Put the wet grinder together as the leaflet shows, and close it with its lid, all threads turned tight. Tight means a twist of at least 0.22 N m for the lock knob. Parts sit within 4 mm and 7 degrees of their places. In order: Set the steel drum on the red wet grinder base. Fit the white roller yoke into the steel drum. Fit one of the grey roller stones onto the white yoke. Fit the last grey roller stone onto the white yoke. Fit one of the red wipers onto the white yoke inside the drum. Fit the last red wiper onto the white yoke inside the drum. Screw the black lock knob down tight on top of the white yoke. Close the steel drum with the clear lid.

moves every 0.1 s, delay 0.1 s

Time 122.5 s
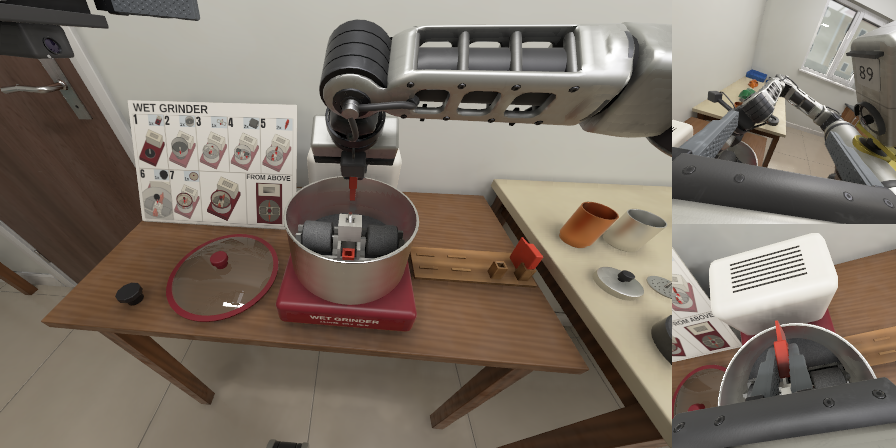C542 R508563349506582557600499491013e575517299 L468502309599507489490488401110e394561285 E504542

R500508500
hold
hold
hold
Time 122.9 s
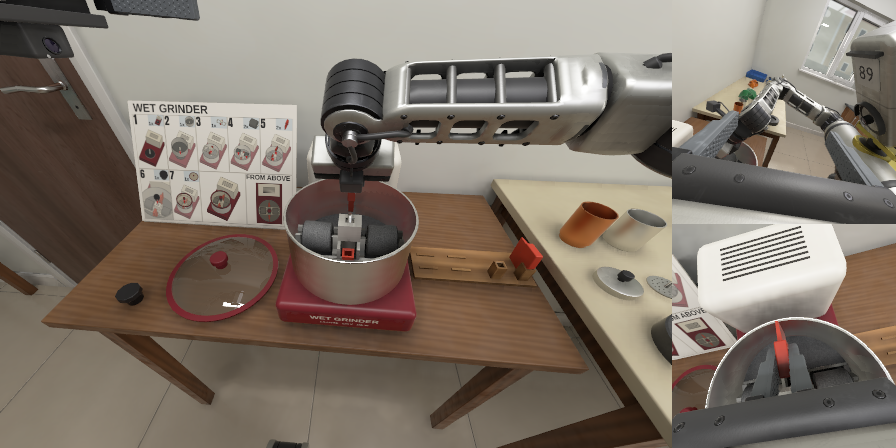C542 R508568349505582557600500491013e575519300 L468502309599507489490488401110e394561285 E504542

R500504499
R500509499500500501500
R500513500
R500513500
R500514500
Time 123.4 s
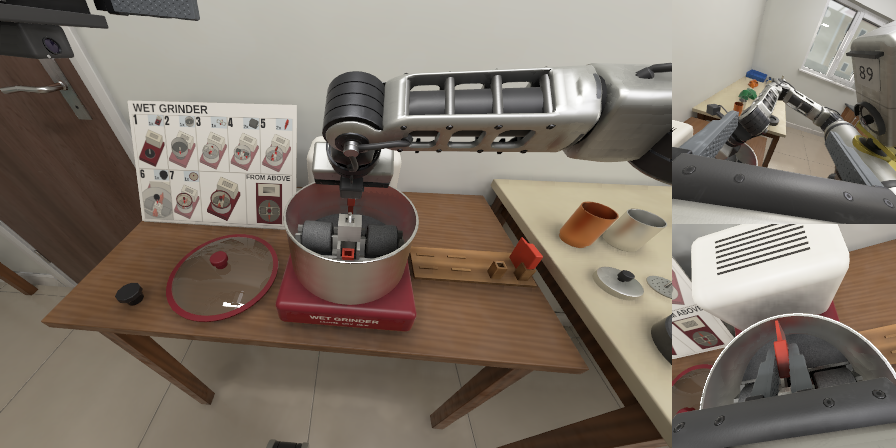C542 R508571349505582557600501491013e575521300 L468502309599507489490488401110e394561285 E504542

R500514500
R500514500
R500513499
R500510499
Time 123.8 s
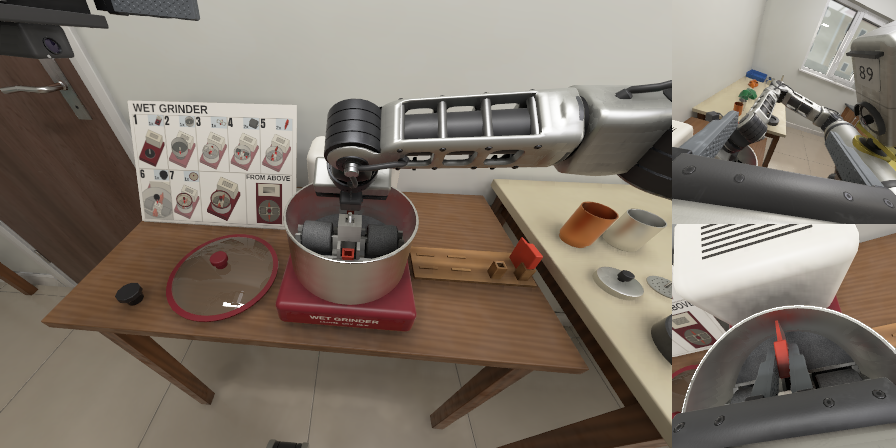C542 R508577349505582557600501491013e575524301 L468502309599507489490488401110e394561285 E504542

R500507500
hold
hold
hold
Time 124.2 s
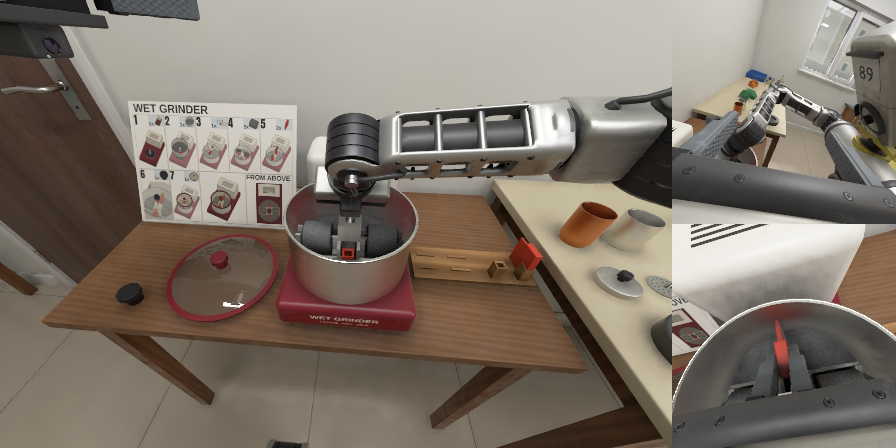C542 R508579349505582557600500491013e575525301 L468502309599507489490489401110e394561285 E504542

R500503500500500500521
hold
hold
hold
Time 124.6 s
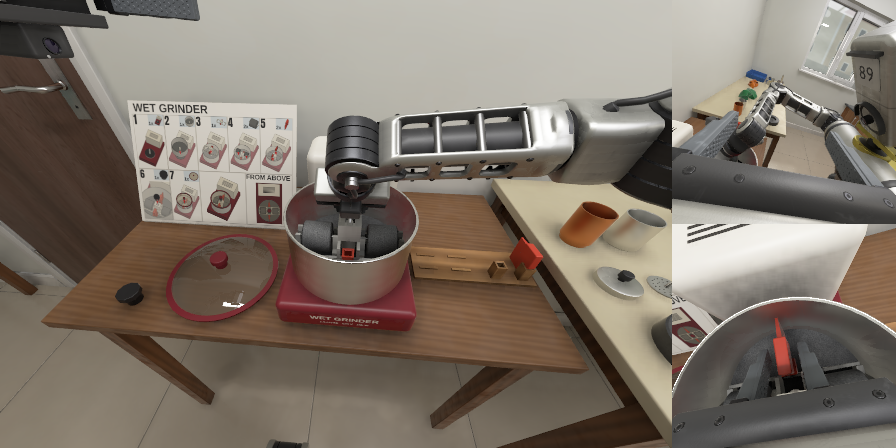C542 R508580349505582557600500492034e575526301 L468502309599507489490488401110e394561285 E504542

R500496500
R500489500
R502478500499500500500
R507468499498500500500
R520466498496500500500e517481491
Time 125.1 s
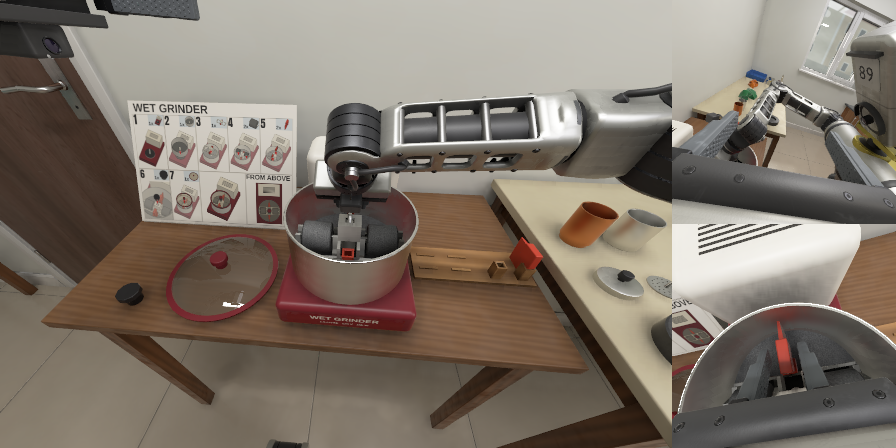C542 R508575348504582557600500492034e575524301 L468502309599507489490488401110e394561285 E504542

R538470495493500500500e532483485
R552479494491500501500
R558489492490500501500
R560497492488500501510
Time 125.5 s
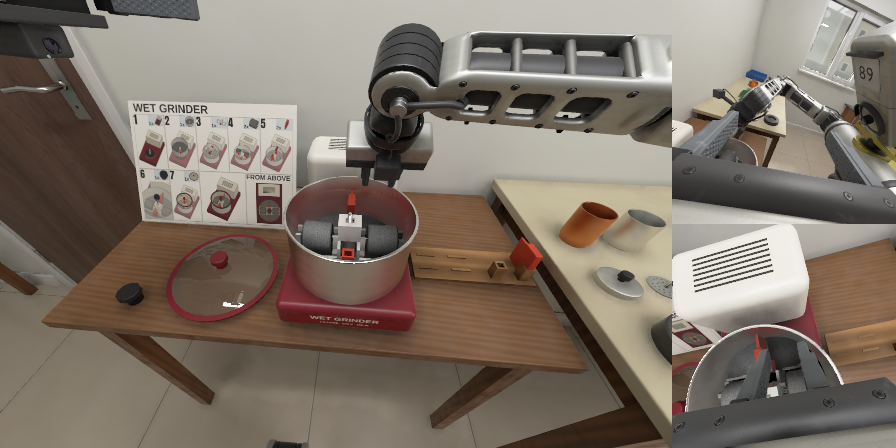C542 R522563347504587549600500492034e588517295 L468502309599507489490488401110e394561285 E504542

R560502492487500501500
R561506492487500501500
R560508491487500500500
R560510491487500500500
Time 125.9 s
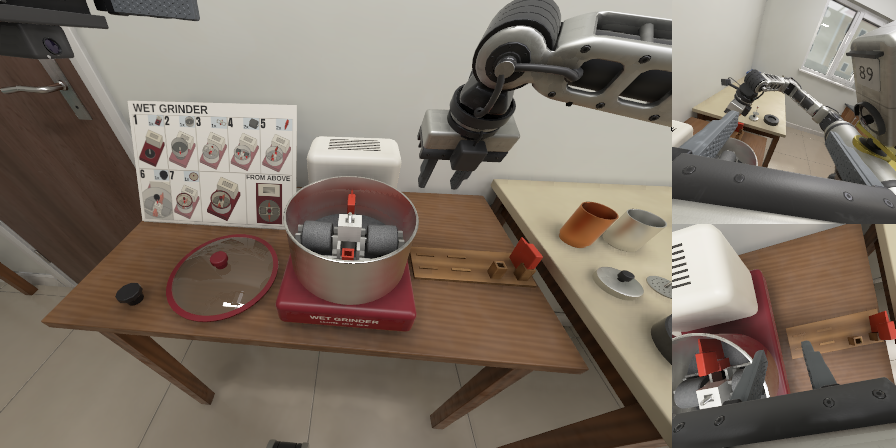C542 R548563343502594533600501492044e605521284 L468502309599507489490488401110e394561285 E504542

R559512491487500501500
R559516491487500501500e518508480
R558518491487500501500e514506483
R555522491488500500500e512507484
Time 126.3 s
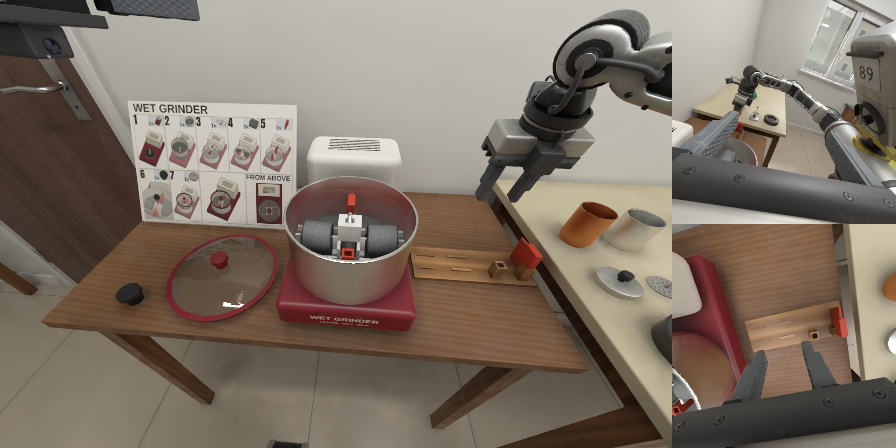C542 R573568340501599514600500492044e615525274 L468502309599507489490488401110e394561285 E504542

R551527492490500500500
R542530493492500500500
R530531494493500500500
R517527496495500500500
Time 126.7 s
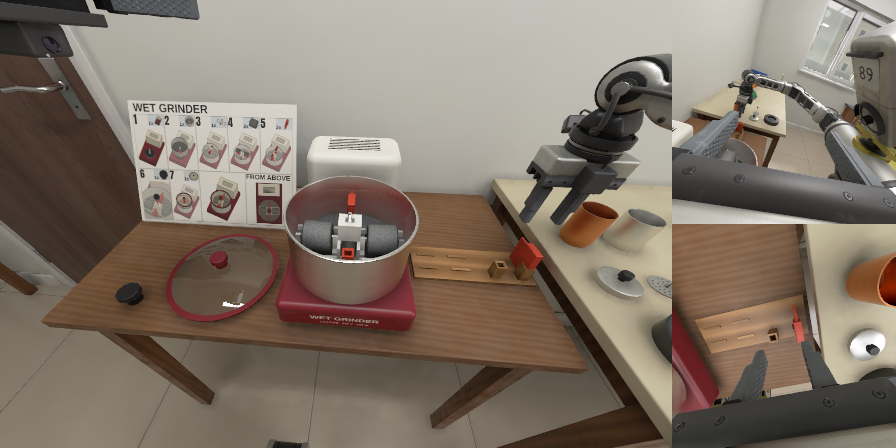C542 R595579336500600499600500492044e619528269 L468502309599507489490488401110e394561285 E504542

R507519498
R502510499499500500500
R501504499
R500501500
